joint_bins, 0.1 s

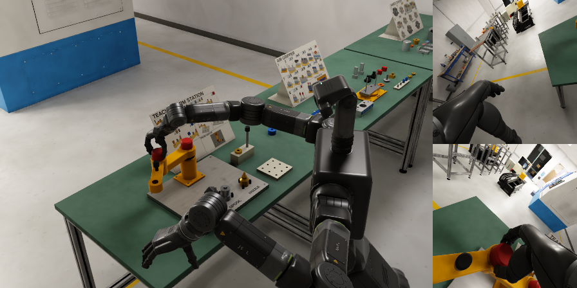R joints 94 20 -83 55 -123 77 -123, 692 -178 249, 1 0 -100, 94 -35 1, 44, tips 15 14 124, 24 73 125, 6 74 125, -10 43 56, -22 42 51. L joints 5 99 25 100 96 -80 14, 401 479 382, 0 0 -100, -100 1 0, 96, tips 15 12 123, 21 -106 124, 4 -106 125, -13 -107 122, -28 -104 102. Torso joints 322. Base. Camera 83 1227 1234, 21 -82 -53, -97 -23 -3

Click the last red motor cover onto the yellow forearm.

128 128 128 128 128 128 128 123 128 128 128 128 129 128 128 128 128 128 128 128 128 128 128 128 128 128 128 128 128 128 255 128 128 128 128 128 128 128 128 128 128 128 128 128 128 128 128 128 128 128
